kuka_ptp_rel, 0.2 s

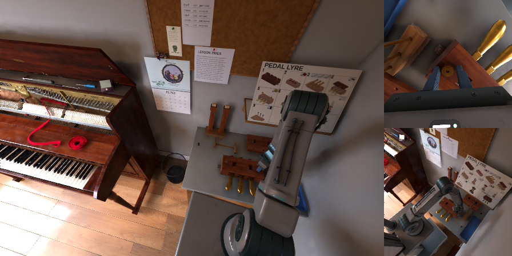R joints 8 56 -12 113 40 16 -107, 476 -141 94, -1 0 -100, -79 61 1, 35. Torso joints 593. Base. Camera -2 172 920, 62 18 -76, 28 -96 0

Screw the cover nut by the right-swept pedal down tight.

PTP_REL {A1 -0.25, A2 -0.09, A3 0.10, A4 0.02, A5 -1.98, A6 -0.27, A7 -9.49}
GRIP(17.6)
SET_torso({t1 -0.8})
